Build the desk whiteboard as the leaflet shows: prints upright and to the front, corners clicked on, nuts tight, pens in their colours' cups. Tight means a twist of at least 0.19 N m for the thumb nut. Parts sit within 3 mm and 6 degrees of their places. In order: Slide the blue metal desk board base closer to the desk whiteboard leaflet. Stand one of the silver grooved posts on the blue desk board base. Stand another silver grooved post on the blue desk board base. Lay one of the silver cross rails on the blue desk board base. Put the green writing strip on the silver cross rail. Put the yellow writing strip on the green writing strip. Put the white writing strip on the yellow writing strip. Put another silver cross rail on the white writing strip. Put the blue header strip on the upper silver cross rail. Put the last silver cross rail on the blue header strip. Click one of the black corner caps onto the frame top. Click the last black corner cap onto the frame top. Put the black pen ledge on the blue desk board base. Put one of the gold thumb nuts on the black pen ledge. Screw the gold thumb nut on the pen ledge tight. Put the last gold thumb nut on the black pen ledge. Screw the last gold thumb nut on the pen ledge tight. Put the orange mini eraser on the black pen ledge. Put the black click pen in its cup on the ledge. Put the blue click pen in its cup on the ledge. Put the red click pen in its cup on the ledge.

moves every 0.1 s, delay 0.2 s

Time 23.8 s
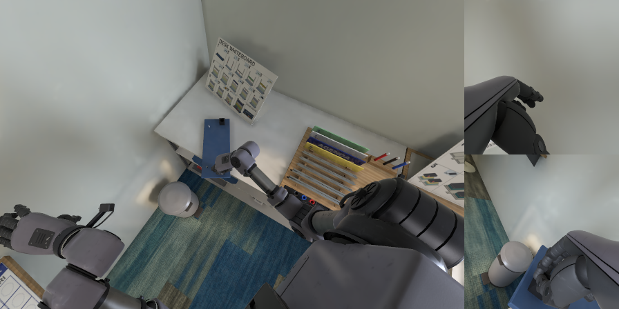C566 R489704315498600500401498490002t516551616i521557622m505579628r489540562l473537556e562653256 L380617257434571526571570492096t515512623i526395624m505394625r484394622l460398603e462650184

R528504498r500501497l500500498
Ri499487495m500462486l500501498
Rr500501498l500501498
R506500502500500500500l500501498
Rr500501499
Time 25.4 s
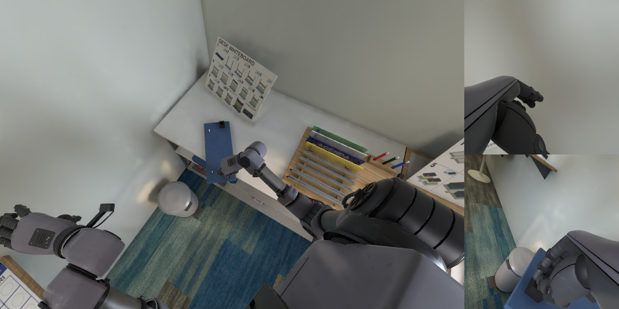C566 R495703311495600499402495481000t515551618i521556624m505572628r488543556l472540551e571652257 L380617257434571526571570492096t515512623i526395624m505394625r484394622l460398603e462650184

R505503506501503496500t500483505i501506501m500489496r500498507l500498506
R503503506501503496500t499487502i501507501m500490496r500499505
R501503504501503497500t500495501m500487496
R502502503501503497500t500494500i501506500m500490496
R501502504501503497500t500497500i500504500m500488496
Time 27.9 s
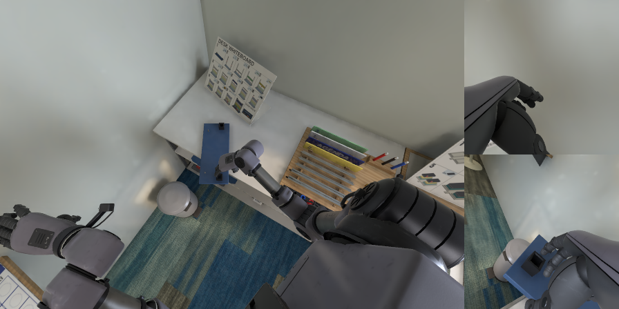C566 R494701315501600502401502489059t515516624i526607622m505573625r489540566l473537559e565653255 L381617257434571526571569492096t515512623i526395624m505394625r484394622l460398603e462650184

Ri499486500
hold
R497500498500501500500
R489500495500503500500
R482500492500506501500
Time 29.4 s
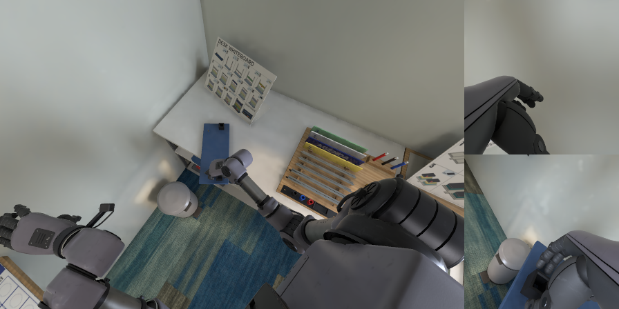C566 R483708310501600501400501501047t515516624i523578625m505578625r489540566l473537559e553652247 L381617257434571526572569492096t515512623i526395624m505394625r484394622l460398603e462650184

hold
hold
Rt500503500i500496500m500497500
Rt500506500i499493500m500493500
Rt500510500i499490500m500490500
Rt500511500i499489500m500489500
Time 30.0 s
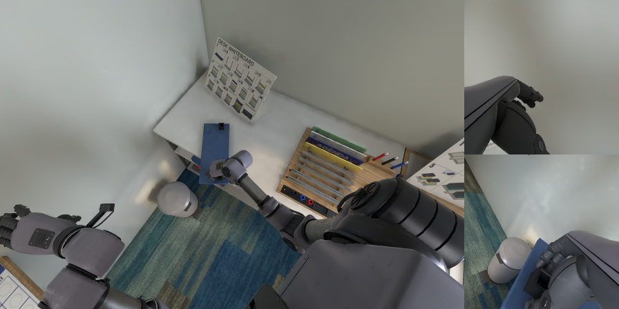C566 R483709310501600501400501501043t515517624i523576625m505576625r489540566l473537559e553652247 L381617257434571526572569492096t515512623i526395624m505394625r484394622l460398603e462650184

Rt500510500i499489500m500489500
Rt500503500i500497500m500498500
Rt502516495i499493497m500494497r500500498l500501499
Rt504531487i499486494m500488493r500500497l500500497
Rt505539482i498481492m500483491
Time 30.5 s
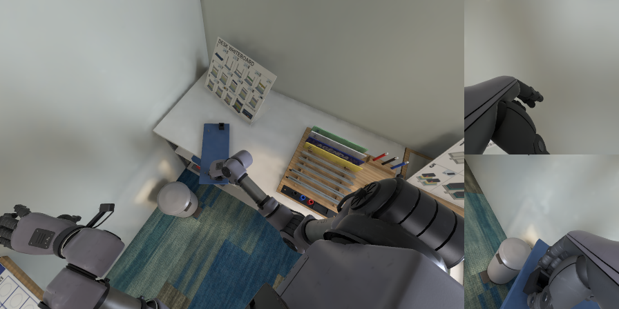C566 R483709310501600501400501501026t515525625i522566626m505567625r489540566l473537559e553652247 L381617257434571526572569492096t515512623i526395624m505394625r484394622l460398603e462650184

Rt505536484r500500497l500500498
R500497500t505537484i498479493m500481492r500500497l500500498
R499492500l500500498
R499489500r500500497l500500498
R499487500500500501500
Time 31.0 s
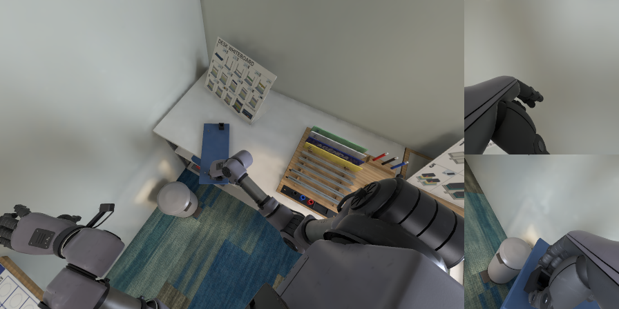C566 R483708310501600501400501501024t514527624i522566625m505566625r489540561l473537555e553652247 L381617257434571526572569492096t515512623i526395624m505394625r484394622l460398603e462650184

R499486500t505538483r500501497l500501498
R499489500
hold
Rt506538483r500501498l500501498
R499496499
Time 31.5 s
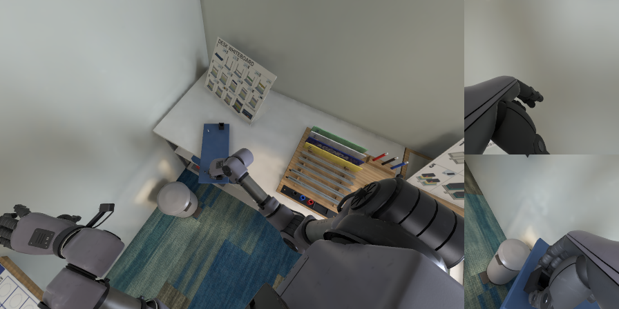C566 R483705310501600501400501501024t514527624i522566625m505566625r488541557l473539552e553652247 L381617257434571526572569492096t515512623i526395624m505394625r484394622l460398603e462650184

R507495498500497500500
R518496498500493500500
R527497498500490500500
R531497498500489500500
R531496499500489500500
R531497499500489500500r500501500l500501500
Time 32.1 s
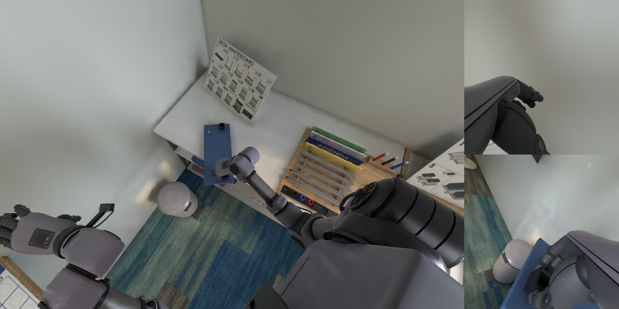C566 R491705310501600501400501491024t514527624i522566625m505566625r488542556l472539551e560653249 L381617257434571526572569492096t515512623i526395624m505394625r484394622l460398603e462650184

R531497500500489500500
R531496501499489500500
R531497502499489500500
R531497503500489500500
R531497505500489500500
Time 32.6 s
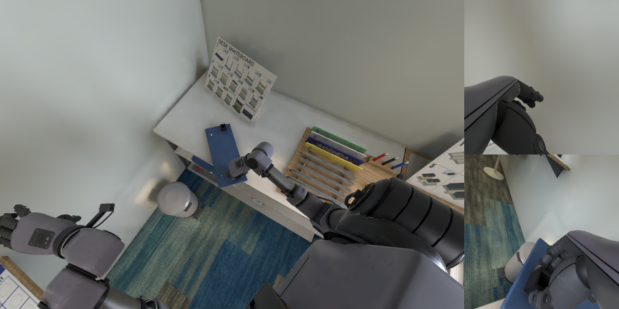C566 R509705311500600501405501470024t514527624i522566625m505566625r488543556l472540551e582650259 L381617257434571526572569492096t515512623i526395624m505394625r484394622l460398603e462650184

R530496506500489500500
R531497507500489500500
R531497508499489500500
R531497509499489500500
R530496511500489499500
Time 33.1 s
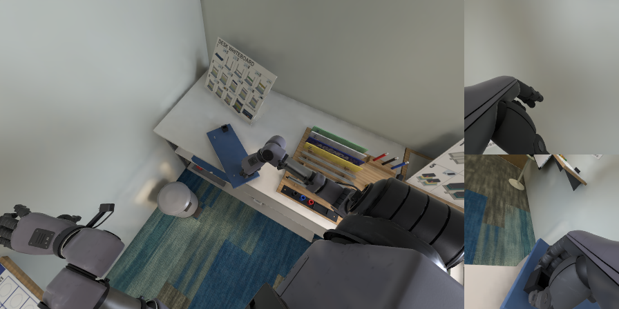C566 R523705315500600502411500454024t514527624i522566625m505566625r488543556l472540551e595644268 L380617257434571526572569492096t515512623i526395624m505394625r484394622l460398603e462650184

R530497512500488499500
R529497512500489500500
R529497514500489500500
R529497515500489500500
R528497517500488499500
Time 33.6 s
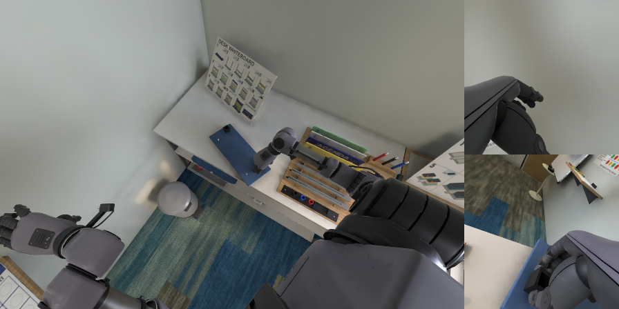C566 R539705322499600502423500436024t514527624i522566625m505566625r488543556l472540551e607633282 L380617257434571526572569492096t515512623i526395624m505394625r484394622l460398603e462650184

R527496518500488499500
R526496518500489500500
R527496519500489499500
R527497520500489499500
R526497520500489499500
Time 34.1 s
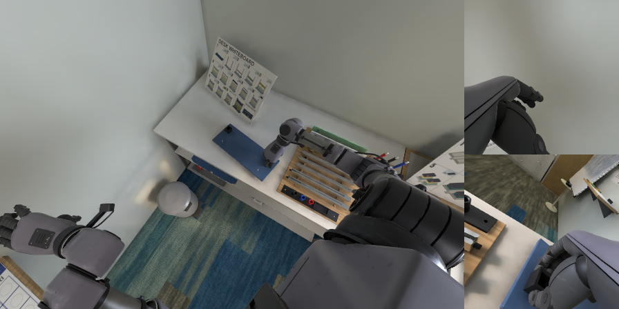C566 R552705332499600501437501422024t514527624i522566625m505566625r488543556l472540551e608628291 L380617257434571526571569492096t515512623i526395624m505394625r484394622l460398603e462650184

R524497521500490499500
R523496521500491499500
R517497515500493499500
R510499507
R504502501
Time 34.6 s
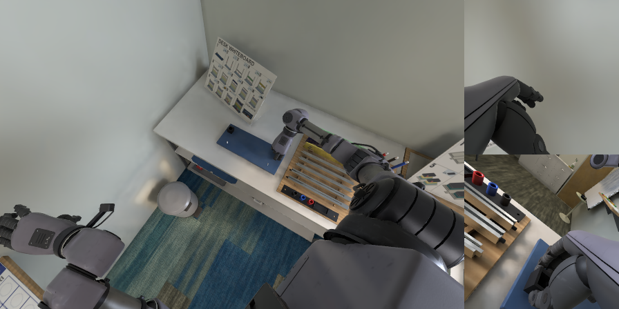C566 R562706341499600501450500413024t514527624i522566625m505566625r488543556l472540551e603627297 L380617257434571526571569492096t515512623i526395624m505394625r484394622l460398603e462650184

R502503499
R502501500
hold
hold
R502498501
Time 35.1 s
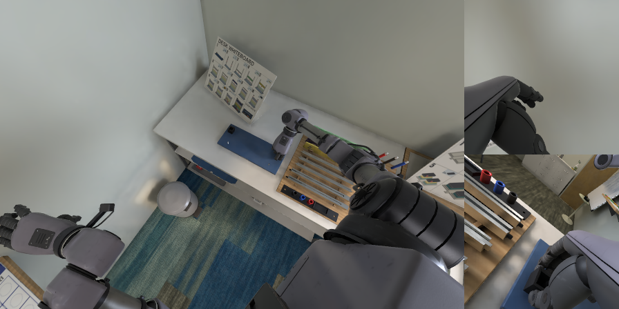C566 R562708341499600501451500413024t515527624i522566625m505566625r488543556l472540551e601629297 L381617257434571526572569492096t515512623i526395624m505394625r484394622l460398603e462650184

R502502501t505529489i499484495m500485494
Rt502510497i500494498m500495498
Rt500499500i500501500m500500501
Rm500501500
Rt499499500
Rt500499500i500500499m500500499
Rt500497500i500502500m500502500
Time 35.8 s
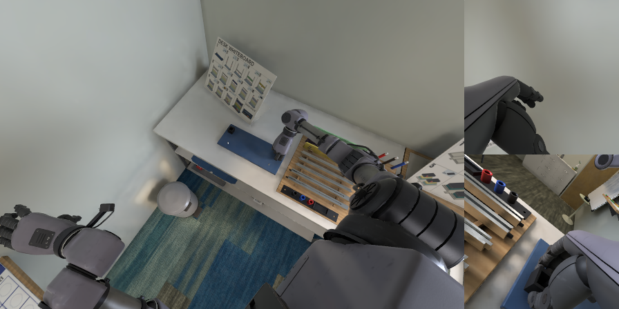C566 R562709341499600501451500413028t515525624i522569626m505569626r488543556l472540551e601629296 L381618257434571526572569492096t515512623i526395624m505394625r484394622l460398603e462650184

R501500501t500495500i500504500m500504500r500499503l500499502
R501498501t500497500m500504500r500498505l500499504
R500489500t500496500i500505500m500506500r500499505l501498505
R501480499t500498500i500502500m500502500r500499505l500499505
R507477493499498498500t500498500m500501500r500499505l500499504
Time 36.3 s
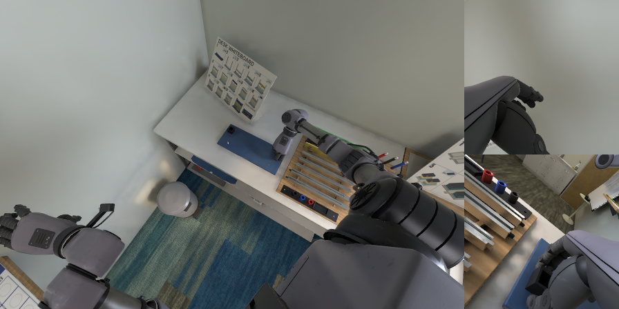C566 R563708341500600501451501413036t515521624i523573626m505573625r488541560l473539554e601629296 L381617257434571526572569492096t515512623i526395624m505394625r484394622l460398603e462650184

R514480484497497496500t500500501i500499500m500498500
R524485471495496492500l500500502
R532491463493496490500t501502500i500498500m500498500r500500501l500500501
R529495464492498491500
R524496468493499492500t500502500i500498500m500498500
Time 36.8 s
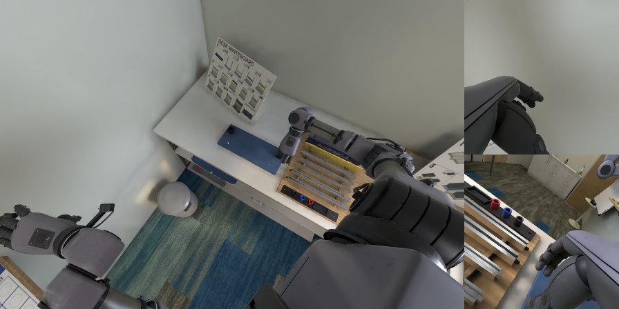C566 R571698332509600497455501411039t514520625i523574626m505574625r489540565l473538559e613619297 L381617257434571526572569492096t515512623i526395624m505394625r484394622l460398603e462650184

R525497465493500492500t500504499m500498499
R529499459492501491500t500508499i500496499m500496499r500500498l500500498
R530500456492501490500t500501500i500499500m500499500r500500501l500499500
R527500460493501491500t500504500i500497500m500498500r500500499l500500499
R525501464494502492500t500498501i500500501m500500501r500500501l500500501
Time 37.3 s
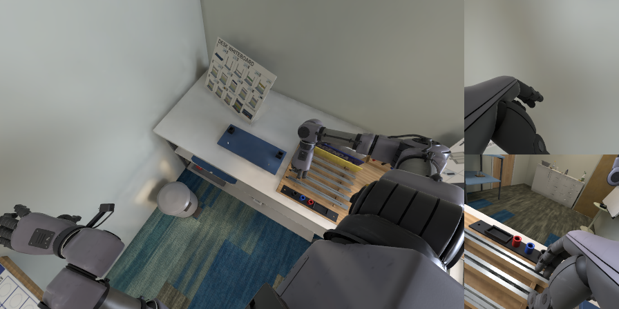C566 R588697310527595483456497411028t515527624i523570625m505570625r489540565l473538558e626605294 L381618257434571526572569492096t515512623i526395624m505394625r484394622l460398603e462650184

R524502468495502492500t500502500i500498500m500498500
R522502471496502493500t501508498i500495499m500495499r500500499l500500499
R519502476497502495500t500499500i500499500m500499500r500500501l500500501
R512501486498501497500t500498500
Rr500500501l500500501
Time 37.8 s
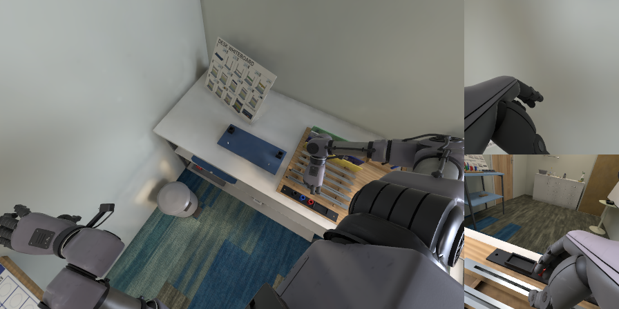C566 R599697294537589475452496412021t516530623i522567625m505567625r489540565l473538558e630599291 L381617257434571526572569492096t515512623i526395624m505394625r484394622l460398603e462650184

hold
hold
R500509501
R500518501
R499521499
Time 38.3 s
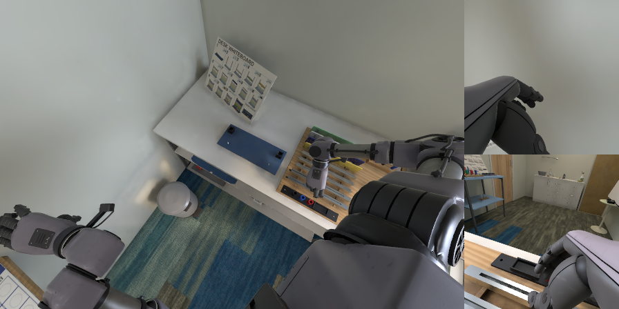C566 R602699292539588474452495413027t515526624i522568626m505568625r489540566l473538560e631600289 L381618257434571526572569492096t515512623i526395624m505394625r484394622l460398603e462650184

R499520499500500499500
R500516500
R500512500
R500507500
hold
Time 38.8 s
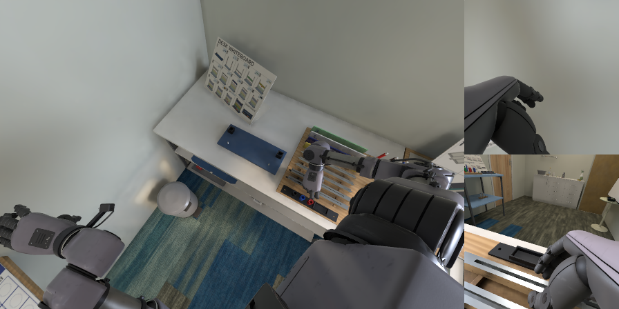C566 R602708292539588473451495413027t515526624i522568626m505568625r489540566l473538560e627615279 L381617257434571526572569492096t515512623i526395624m505394625r484394622l460398603e462650184

R500500500
hold
Rt500501501i500498500m500498500
R500500501t500503499i500497499
R501499502t500501500i500498500m500499500
Rt500503500i500495500m500496500
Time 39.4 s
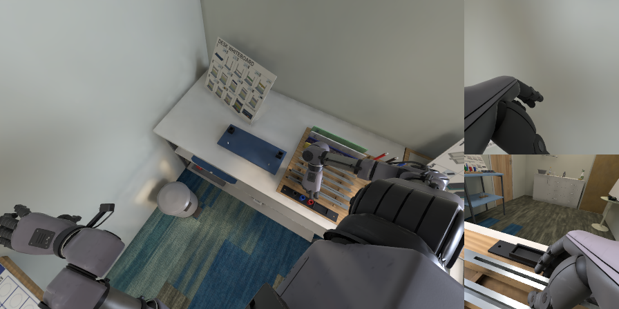C566 R601709292539588474452496413026t515527624i522567626m505567625r489540566l473538560e626616278 L381617257434571526572569492096t515512623i526395624m505394625r484394622l460398603e462650184

Rm500495500
Rt500503501i499494500m500495500
Rt500504500i500499500m500495500
Rt500501500i500498500m500499500
Rt501516495i499491497m500493497r500500498l500500499
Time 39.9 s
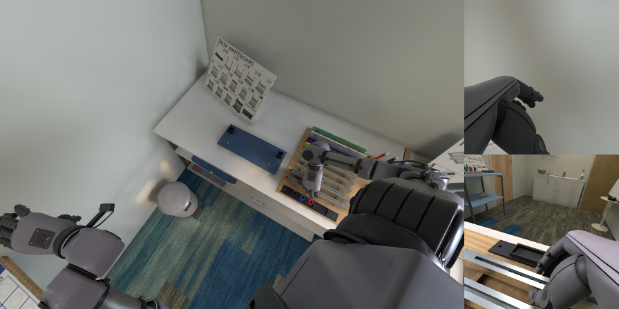C566 R602709292539588474452496413018t515530625i522563626m505562626r489540566l473538560e626615279 L381617257434571526572569492096t515512623i526395624m505394625r484394622l460398603e462650184

Rt503530488i499483494m500486493r500500497l500500497
R500498500t505539481i498479491m500481490r500500497
R500488500r500500497
R499477502500500501500t506538481i498478491m500480490r500500497l500500498
R493473508500501504500r500500497l500500498
R484474514501501507500r500500497l500500498
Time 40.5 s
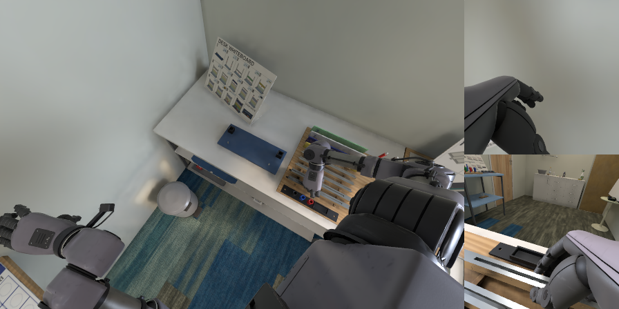C566 R602704292539588474452496413014t515532624i522561626m505561625r489540562l473538556e629609283 L381617257434571526572569492096t515512623i526395624m505394625r484394622l460398603e462650184

R472477523502502511500r500501497l500500498
R462480532502502514500
R456481537502503515500r500501498l500501498
R456482537502503514500
R457482536502502513500
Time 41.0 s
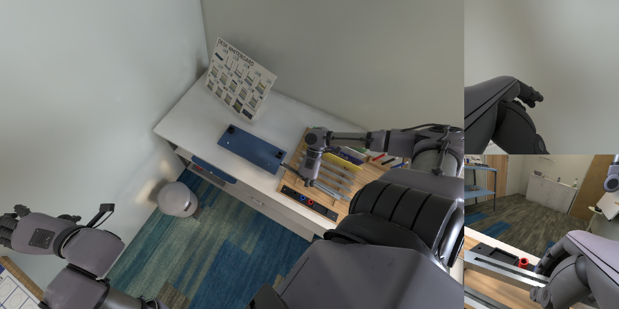C566 R585692305520595476451489414014t515532624i522561626m505561625r488541558l473538553e627596299 L381617257434571526572569492096t515512623i526395624m505394625r484394622l460398603e462650184

R456482537503501513500r500501499l500501499
R456482537504501513500
R457482537505501512500
R457482538507501513500r500501499l500501499
R457482538508501513500
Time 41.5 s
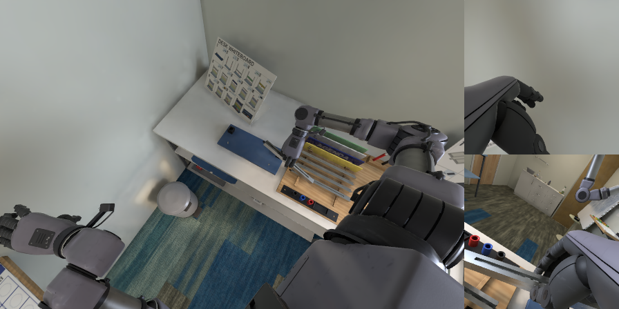C566 R561682325497598482452482414014t515532624i522561626m505561625r488542556l472539552e619605303 L381617257434571526572569492096t515512623i526395624m505394625r484394622l460398603e462650184

R458482538509500514500
R459483537509500514500
R461483536510500515500
R463484534511500515500
R469487529511501514500
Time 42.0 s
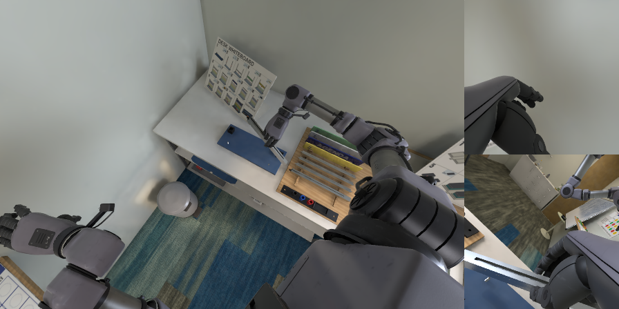C566 R538673346472596497456484412014t515532624i522561626m505561625r488543555l472540551e606615307 L381617257434571526571569492096t515512623i526395624m505394625r484394622l460398603e462650184

R474490524509501512500
R472490526511501515500
R468489530513501518500
R464491532515502520500
R463494532516503521500
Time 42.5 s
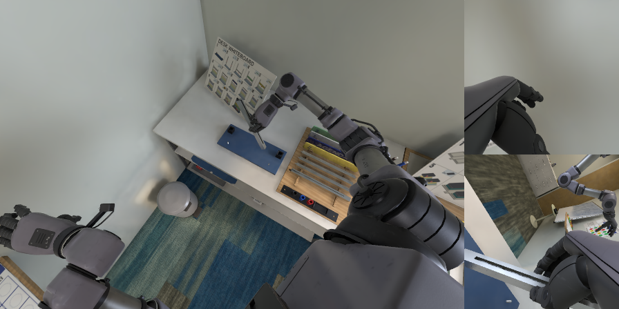C566 R520666361447583515459490409014t515532624i522561626m505561625r488543555l472540551e596619311 L381617257434571526572569492096t515512623i526395624m505394625r484394622l460398603e462650184

R464498530517504521500
R467500527517505519500
R473502521514505515500
R481503515510504511500
R490502508506503506500
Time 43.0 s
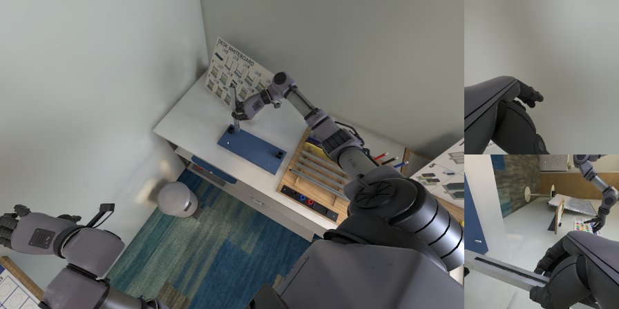C566 R503663376425555537455499411014t515532624i522561626m505561625r488543555l472540551e587624312 L381617257434571526572569492096t515512623i526395624m505394625r484394622l460398603e462650184

hold
hold
hold
hold
R501502500
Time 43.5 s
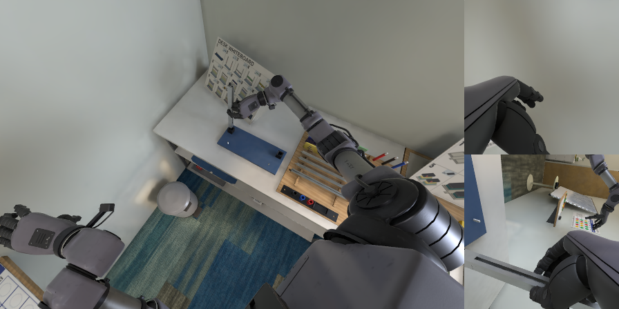C566 R499664379423547543452502412014t515532624i522561626m505561625r488543555l472540551e583626311 L381617257434571526572569492096t515512623i526395624m505394625r484394622l460398603e462650184

R501504500499500500500
R500506499
R499506499499499500500
R500506499
R500505500
R500505500
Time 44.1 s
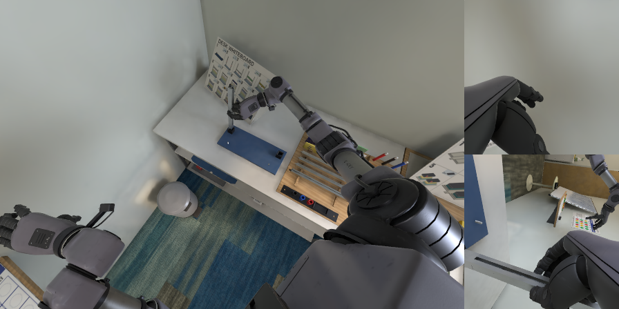C566 R499666379423548542453501412014t515532624i522561626m505561625r488543555l472540551e582626311 L381617257434571526572569492096t515512623i526395624m505394625r484394622l460398603e462650184

R500505500
R500505500
R500505501
R500505501
R500505500
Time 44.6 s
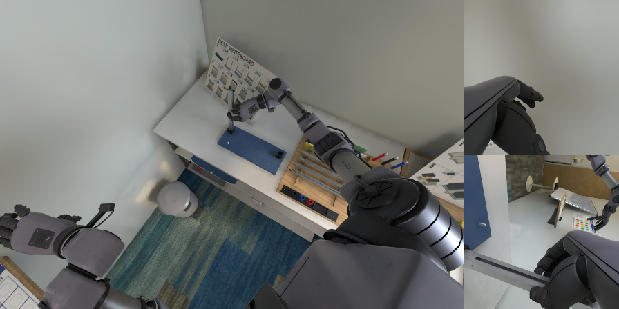C566 R499669379423548541453501412014t515532624i522561626m505561625r488543555l472540551e581627311 L381617257434571526572569492096t515512623i526395624m505394625r484394622l460398603e462650184

R500505499
R500505500
R500505500
R500506500
R500506500
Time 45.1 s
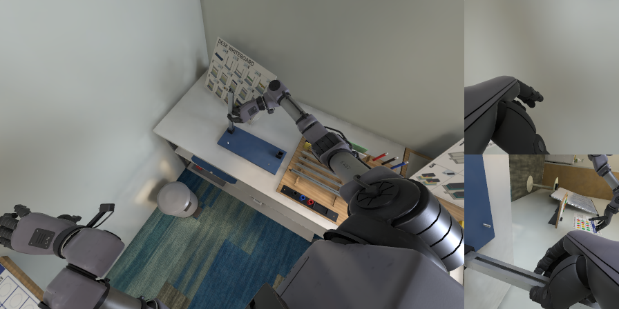C566 R499672379423548542453501412014t515532624i522561626m505560625r488543555l472540551e579628311 L381617257434571526572569492096t515512623i526395624m505394625r484394622l460398603e462650184

R500505500
R501505500
R501505500
R500503500
Rt507538481i498477490
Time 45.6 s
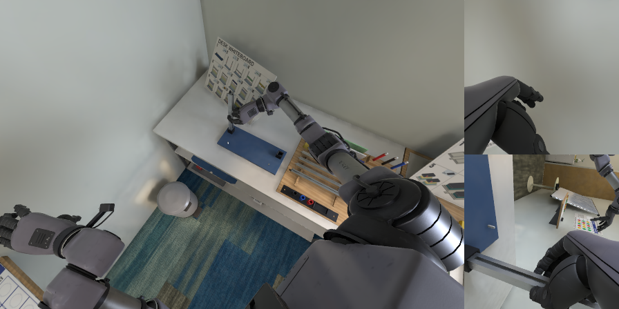C566 R499675379423548542453501412014t515532624i522561626m505560625r488543555l472540551e577628311 L381617257434571526572569492096t515512623i526395624m505394625r484394622l460398603e462650184

hold
hold
R500500500
hold
hold
hold
R500500500
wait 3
Rt505531486i499482492m500484492
Rt502513497i499493498m500494498
Rt500499500i500501500m500501500
hold
Ri500501500
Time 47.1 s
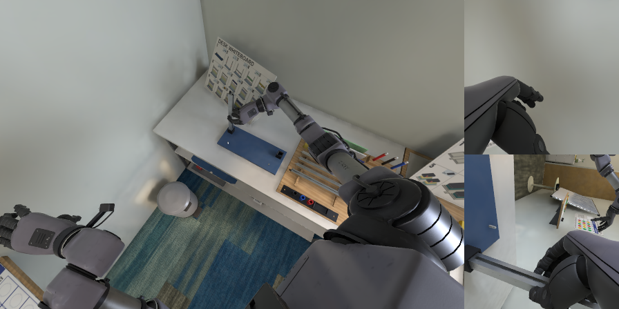C566 R499675379423548542453501412016t515531625i522562626m505561626r488543555l472540551e577628311 L381617257434571526572569492096t515512623i526395624m505394625r484394622l460398603e462650184

Rt500500499m500501500
Rt500498500i500502500m500502500
Rt500496500i500505500m500505500r500499502l500499502
Ri500505499r500499505l500499504
Rt500499500i500502500m500502500r500499506l500499504
R501499499r500499505l500499505
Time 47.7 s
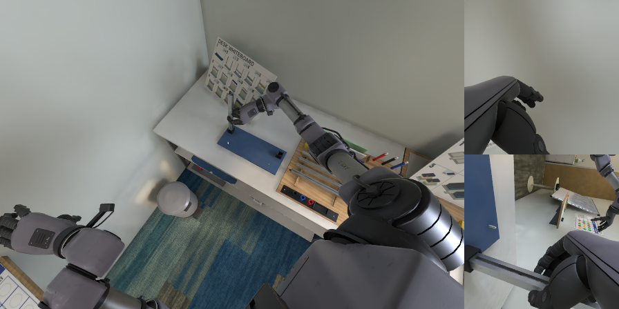C566 R499675379423548542453501412024t515527624i522566626m505566626r488543557l472539552e577628311 L381617257434571526572569492096t515512623i526395624m505394625r484394622l460398603e462650184

R509495495t500499500i500501500m500502500r500499505l500499504
R519492490t500499500i500501500m500501500r500498504l500499504
R528492485498500498500t500497500i500503500m500503500r500499503
R531494481496499495500t500499500i500501500m500501500
R537501476492497490500t500498500i500501500m500502500r500500501
